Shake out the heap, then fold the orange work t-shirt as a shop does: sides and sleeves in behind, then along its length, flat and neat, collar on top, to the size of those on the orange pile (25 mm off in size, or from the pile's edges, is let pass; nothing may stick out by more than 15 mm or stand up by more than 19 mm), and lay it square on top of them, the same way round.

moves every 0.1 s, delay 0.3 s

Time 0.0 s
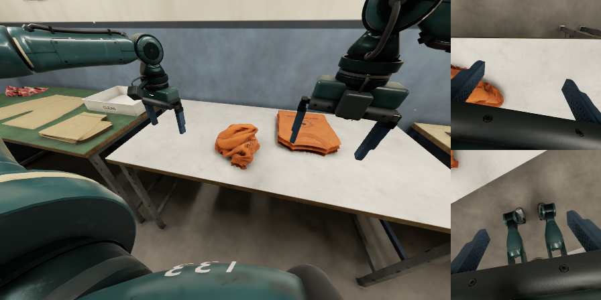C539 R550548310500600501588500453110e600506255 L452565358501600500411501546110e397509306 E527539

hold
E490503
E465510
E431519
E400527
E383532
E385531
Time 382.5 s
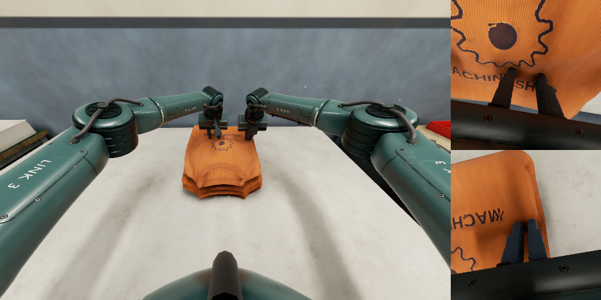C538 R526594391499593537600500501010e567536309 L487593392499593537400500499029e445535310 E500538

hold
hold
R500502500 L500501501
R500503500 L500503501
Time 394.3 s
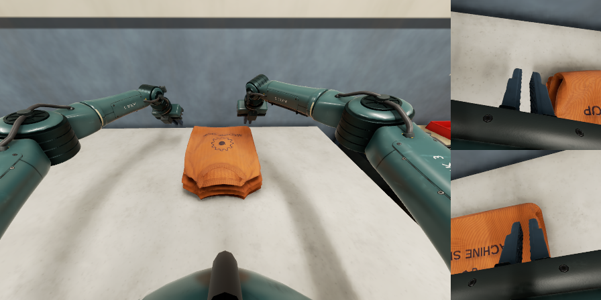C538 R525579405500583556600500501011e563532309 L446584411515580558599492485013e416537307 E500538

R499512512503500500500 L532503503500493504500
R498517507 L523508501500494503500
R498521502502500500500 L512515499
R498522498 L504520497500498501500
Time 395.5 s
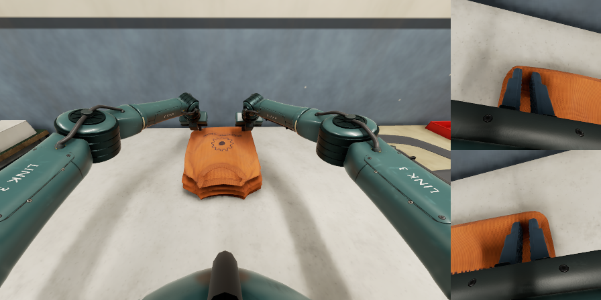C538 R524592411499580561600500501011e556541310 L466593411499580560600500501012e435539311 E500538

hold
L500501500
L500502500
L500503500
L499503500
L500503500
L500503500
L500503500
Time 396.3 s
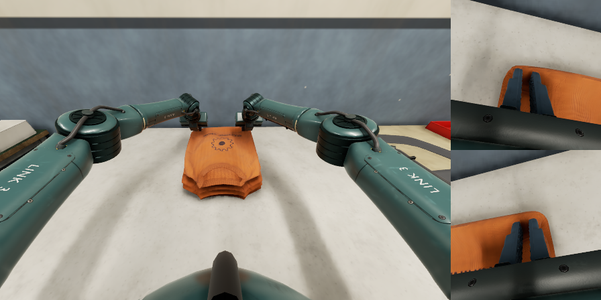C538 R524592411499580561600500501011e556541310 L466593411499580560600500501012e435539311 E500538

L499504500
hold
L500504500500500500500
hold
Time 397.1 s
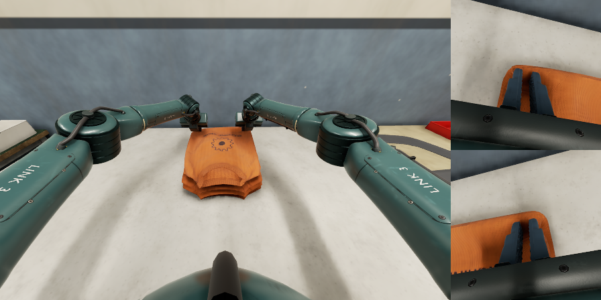C538 R524592411499580561600500501011e556541310 L466594411499579561600500501012e435539311 E500538

R500504501
R499505500
R499505500
R500505500
R500505500
R500505500
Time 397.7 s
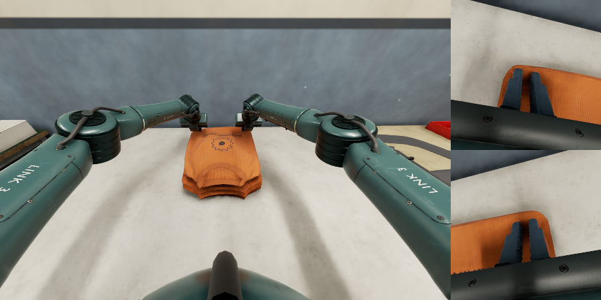C538 R524593411499579561600500501011e556542310 L466594411499579561600500501012e435539311 E500538

hold
R500506500
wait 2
R500497500 L500496500
R499489500498500500503 L500488500499500500503
R498484500 L501481500
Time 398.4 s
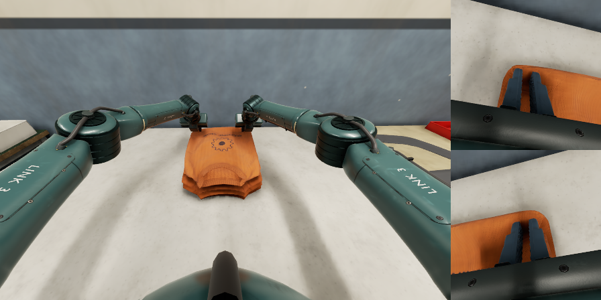C538 R524593411499579561600500501011e556542310 L466594411499579561600500501012e435539311 E500538

R495482500499501500506 L505480500499500500505
R485487502 L517487501
R476496503 L528497503
R478506501 L525506502
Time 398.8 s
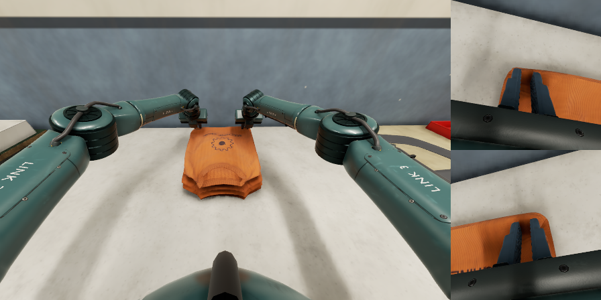C538 R524589411499580560600500501018e556540310 L466589411499580560600500501018e434537310 E500538

R488512498 L514512500
R495516497 L506517498
R499518498 L502518497
R500513499 L500512498
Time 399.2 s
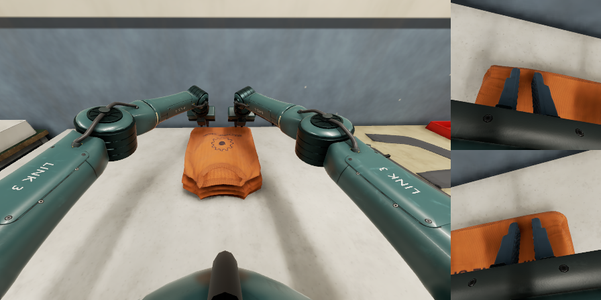C538 R516588411500581559600500500018e545541309 L475588412499580559600500501018e444538311 E500538

hold
hold
L500502500
hold
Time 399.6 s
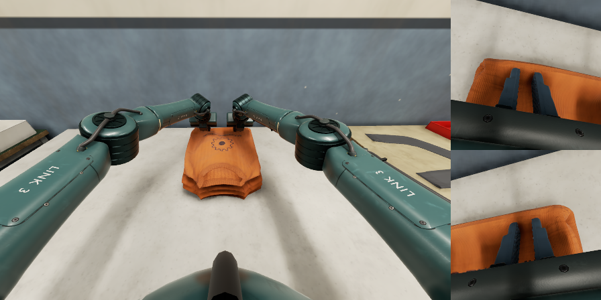C538 R515593411500580560600500500018e545543309 L476594411499580560600500501018e444540311 E500538

hold
L500502500
L500503500
L500504500
L500504500
L500504500
hold
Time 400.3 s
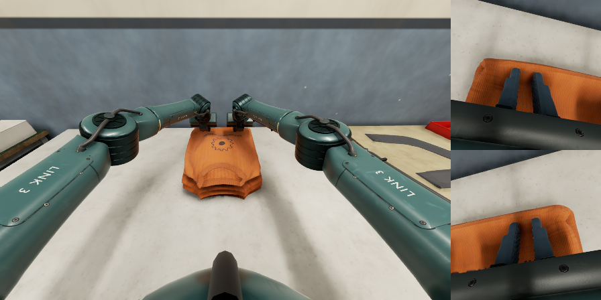C538 R515593411500580560600500500018e545543309 L476594411499580560600500501018e444541311 E500538

L500505500
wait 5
R500503500
R500504500
R500505500
hold
R500505499
R500506499
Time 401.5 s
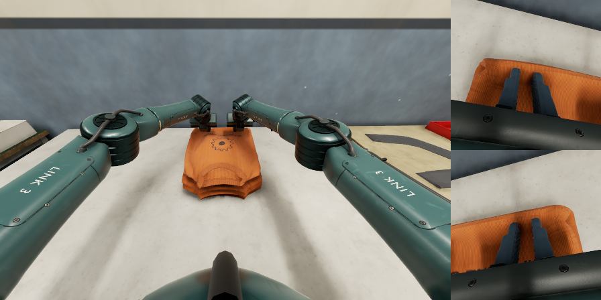C538 R515593411500580560600500500018e545544310 L476594411499580560600500501018e444541311 E500538

hold
hold
hold
hold
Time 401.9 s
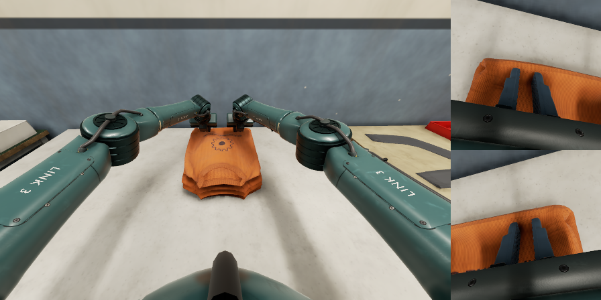C538 R515594411500580560600500500018e546544310 L476594411499580560600500501018e444541311 E500538

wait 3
R500498499 L500496499
R500488499 L499486499
R501477498499499499500 L499474498499500499500
R501468495498499499500 L499466497499500499500
R503467491496500500500 L499464496498500500500
R504471487493500500500 L498468495496500500500
R506474480492500500500 L498471495495500500500
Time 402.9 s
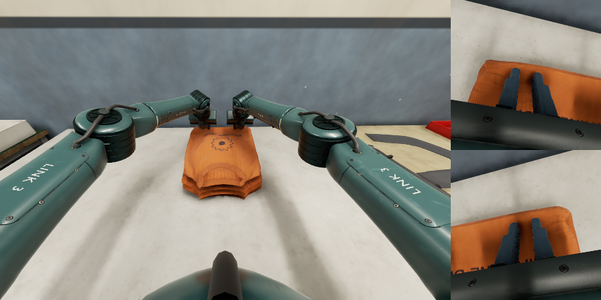C538 R515589410500580559600500500018e547541309 L476589410500580559600500501018e442537311 E500538

R506475474492500500497 L498473494495500500497
R508476468492500500500 L499474493495500500500
R510479463492500500500 L498476493495500500500
R512481456492500500500 L497479493495500500500
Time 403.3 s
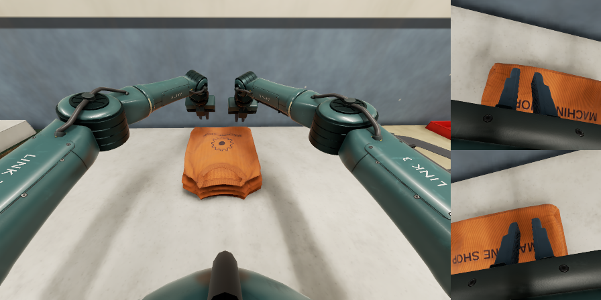C538 R517576405500585553600500501018e552532309 L475575408500583556600500500018e442531310 E500538

R512484453492500500500 L497482493496500500500
R510489459493500500500 L498487494497500500500
R508494468494500500500 L498491495497500500500
R504498482
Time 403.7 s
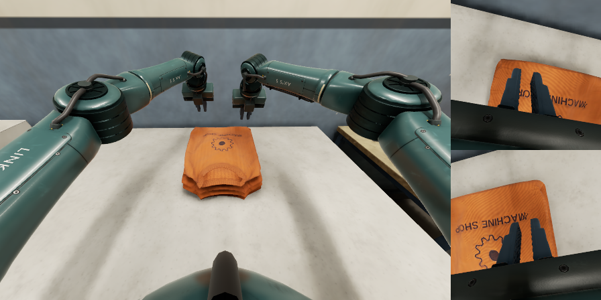C538 R520567390500590544600500501015e567524307 L474565405500587550600500500015e446526309 E500538

hold
R500500500
hold
hold
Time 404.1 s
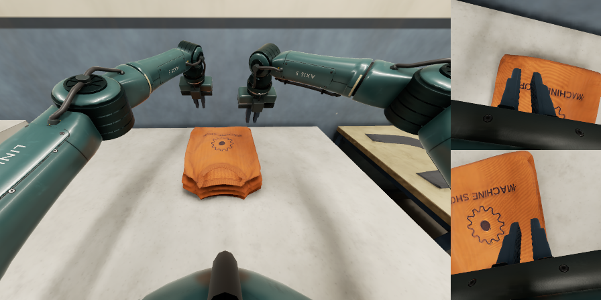C538 R524564376500593537600500501015e577520304 L473561403500589546600500500015e447524309 E500538

hold
R500500491499500500500 L502498494498500500500
R501500481 L505496486496500500500
R502498470498500500500 L509492477494499500500
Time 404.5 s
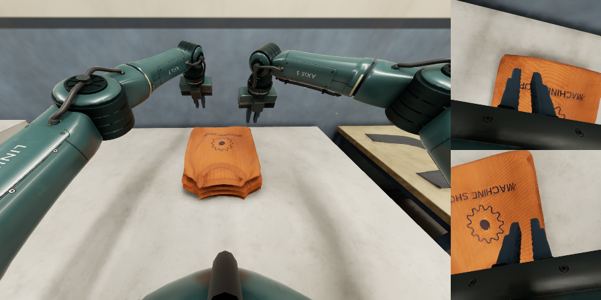C538 R524564376500593537600500501015e577520304 L473561403500589546600500500015e447524309 E500538

R503498462497500499500 L511491471492499500500
R503499458496500499500 L512491468491500500500
R503499459497501500500 L512491469491500500500
R502498466497501500500 L510492474492500500500
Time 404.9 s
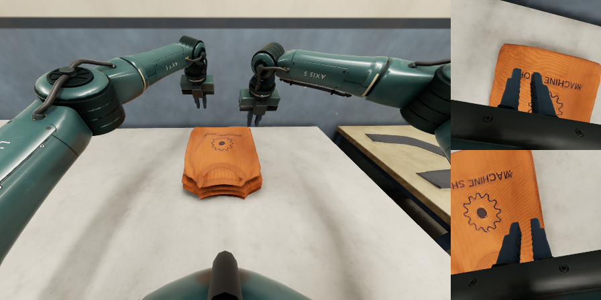C538 R524563367500594535600500501015e581519302 L476559397500592540600500501015e444522308 E500538

R501499475 L508494481494500500500
R500500487 L504498490
R501500496
L500500500
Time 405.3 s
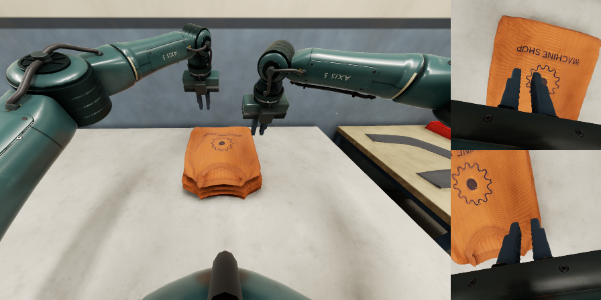C538 R525563352500595531600499500015e589517298 L480555385500596530600500501015e440517307 E500538

R500500500
L500500498
R500501495498500500500 L497501491
R500502490497500500500 L494502482502500500500
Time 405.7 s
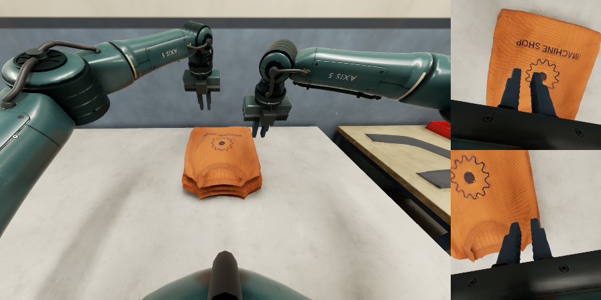C538 R525563350500595531600499500015e590516297 L481555383500596528600500501015e440516307 E500538

R500502484495500500500e503497497 L490503470503500500500
R500503480494499500500 L488505461504500500500
R501503477493499500500 L486505456504500500500
R501504477493500500500 L486505455504500500500
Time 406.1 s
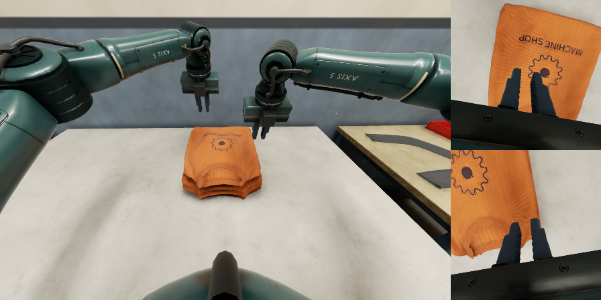C538 R525563347500596528600500500015e590517297 L479556378500595530600500501015e434515306 E500538

R501504477493500500500 L487505455504500500500e461492480
R500504477493500500500 L487505456504500500500e466493480
R500503477493500500500 L487505456504500500500e469495480
R500503478493500500500 L486505457504500500500
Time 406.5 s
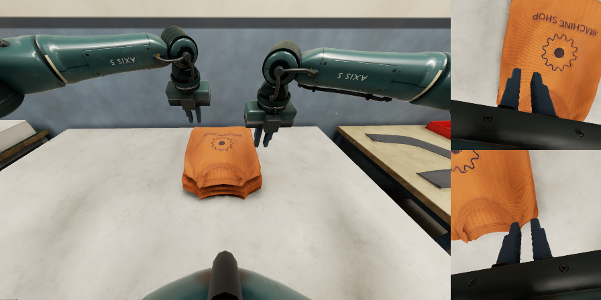C538 R525564338500598519600500501015e592516295 L474557360499593536600500501015e414512300 E500538

R501502482494500500500 L489504465503500500500
R500502487496500500500 L492502475502500500500
R500501493498500500500 L496501487
hold
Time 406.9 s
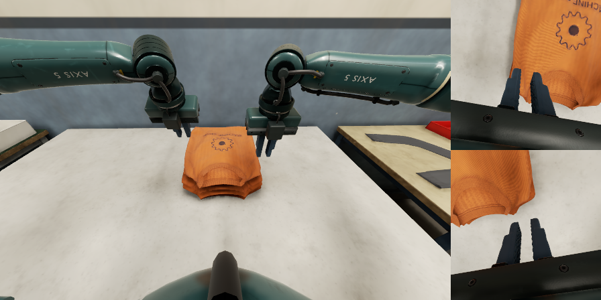C538 R525566329500600510600500501015e594516295 L468559343500590543600500501015e400510292 E500538

hold
hold
R499501510 L502502507499500500500
R497501521501500500508 L503504516498500500508
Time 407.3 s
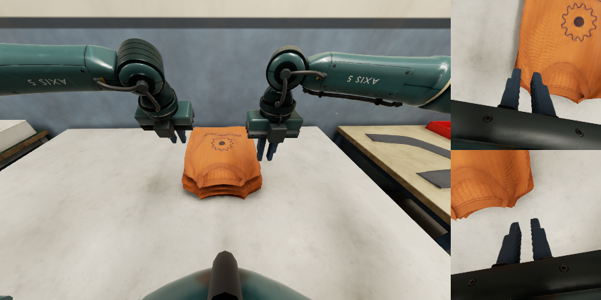C538 R525566326500600507600500501015e594517294 L466560338500590544600500501015e396510288 E500538

R495504533502500500500 L505509526497500500500
R494505541504500500509e483502510 L507511532496500500509
R493507544504500500500e481504511 L508513535496500500500
R493509544504500500506e479504511 L508514535496500500506
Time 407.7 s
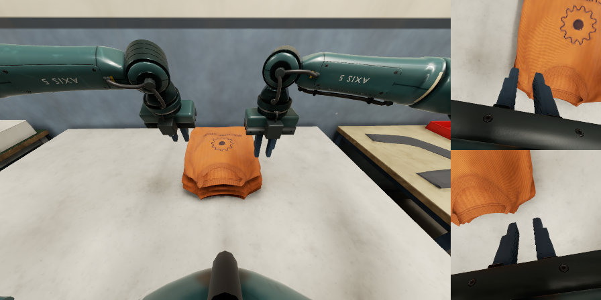C538 R524566331500600507600500501023e593517296 L467561342500591542600500501023e397510290 E500538

R493511543504500500500 L507516534496500500500
R493512542505500500506 L506517533496500500506
R493514540504500500500 L506518532497500500500
R493515540504500500507 L507519532497501500507
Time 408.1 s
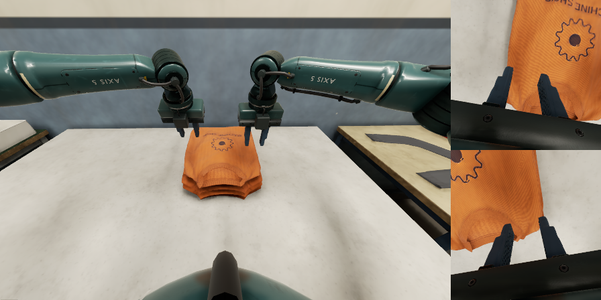C538 R522570349500599512600500501036e585519300 L471566356499593536600500501036e405514297 E500538

R493516539504500500500 L507519531496501500500
R493517538505500501505 L506519530496500500505
R493517538505500501500 L506520530497500500500
R492518538504500500500 L506521530497500500500
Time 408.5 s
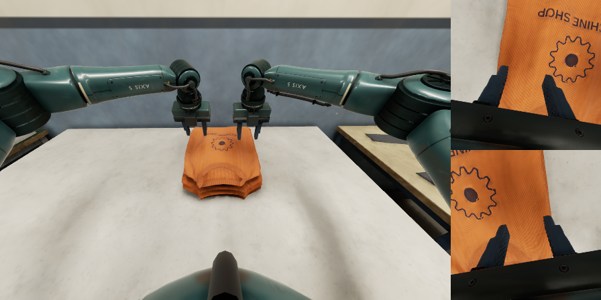C538 R519575366500599517600500501049e575523305 L473574370500595530600500500049e415520303 E500538

R492523534503500500500 L505524527
R493527527503500500500 L503526522499500500500
R496526516 L501525514
R498522506 L501522506500500500500
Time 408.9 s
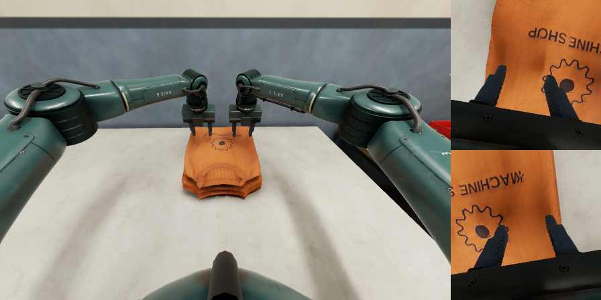C538 R516583382500598522600500501054e563529309 L476583382500597525600500500054e428527309 E500538

R500513501 L500513501
R500505500 L500505499
hold
hold
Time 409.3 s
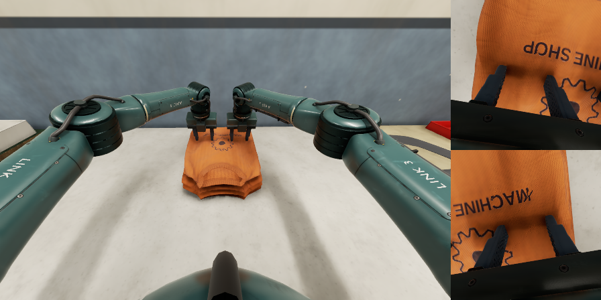C538 R515593387500597524600500501054e554536310 L477593387500597524600500500054e437534310 E500538

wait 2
R500501500 L500501501
R500502501
R500503501 L500502500
R500503500 L500502500
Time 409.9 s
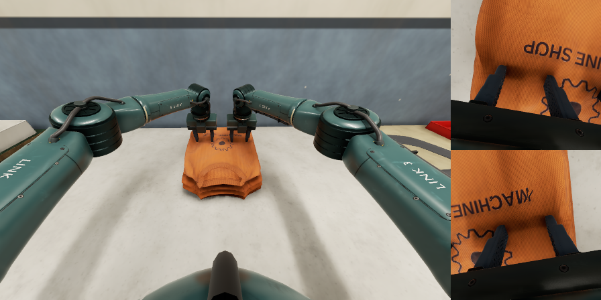C538 R515593387500597524600500501054e554537310 L477593387500597524600500500054e436535310 E500538

hold
R500502501
R500502501
L500502501
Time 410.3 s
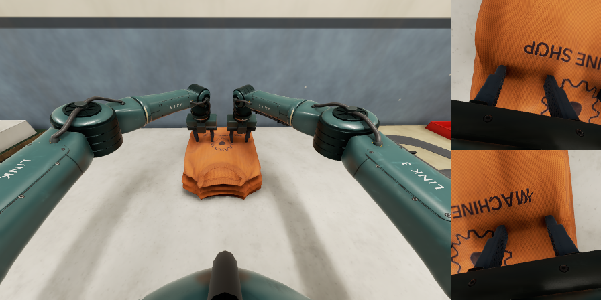C538 R515594387500597524600500501054e554538310 L477594387500597524600500500054e437535311 E500538

hold
hold
hold
hold
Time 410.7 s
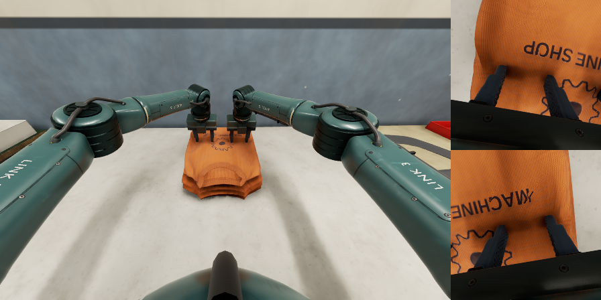C538 R515594387500597524600500501054e553538310 L477594387500597524600500500054e437535311 E500538

R500502500 L500501500
R500503499 L500501498
R500503498 L500502498
R501502497 L500502498
R501503496 L500502497
R500503496 L500502497
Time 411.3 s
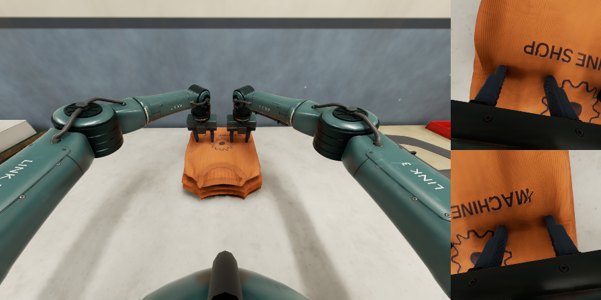C538 R515594387500597524600500501054e554538310 L477594387500597524600500500054e436535311 E500538

R500503496 L500502497
R500503497 L500503497
R500504497
L499502498
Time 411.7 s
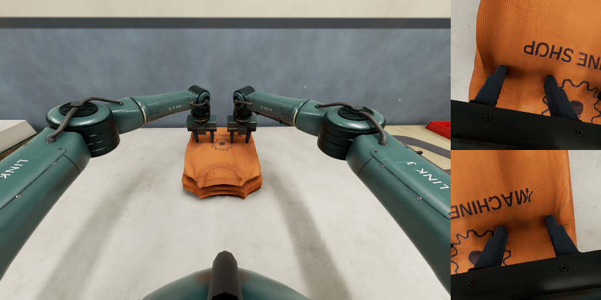C538 R515594386500597525600500501054e556537310 L477594386500597524600500500054e435535310 E500538

hold
hold
R500502499 L500501500
R500493499 L500493500
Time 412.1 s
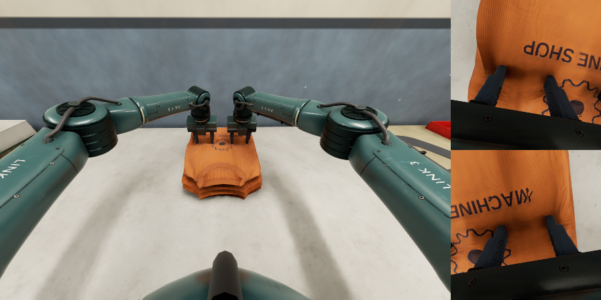C538 R515594386500597525600500501054e557537310 L477594385500597524600500500054e434535310 E500538

R500483500499500500490 L500484500499500500492
R500476502501500500490 L499473500501500500500
R501476506504500500490 L498466503503500500487
R505483515508500500491 L494467508505500500500
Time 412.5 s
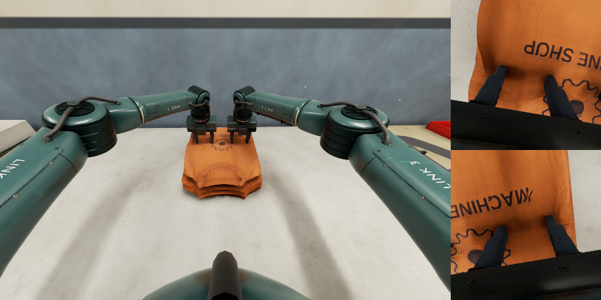C538 R515593385500597524600500501054e557536310 L477593385500597524600500500054e434534310 E500538

R510490526512500500483 L490471514507500500491
R513495535514500500500 L485473519508500500500
R513498538515500500489 L482473521508500500489
R511501538515500501500 L481472521509500501500
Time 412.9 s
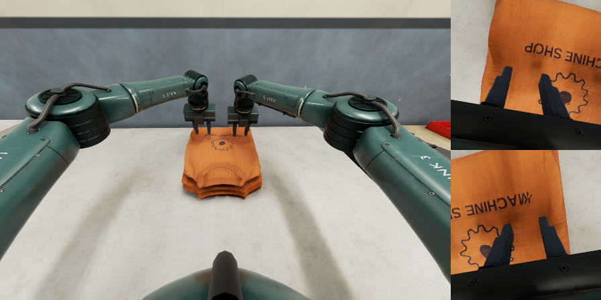C538 R516584388500596530600500501035e557532309 L476581386500596528600500500039e433529310 E500538

R510504536515500501496 L481471521509500501493
R508506529512500500500 L484475518508500500500
R505506521509500500500 L488482513506500500500
R503504512 L493490507
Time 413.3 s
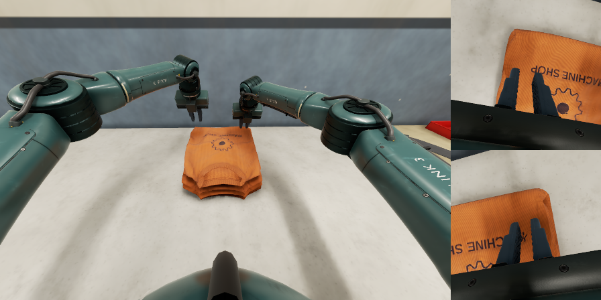C538 R522583403500588548600500501016e556535310 L469570394500592539600500500019e431525308 E500538

hold
hold
hold
R501504503501500500500
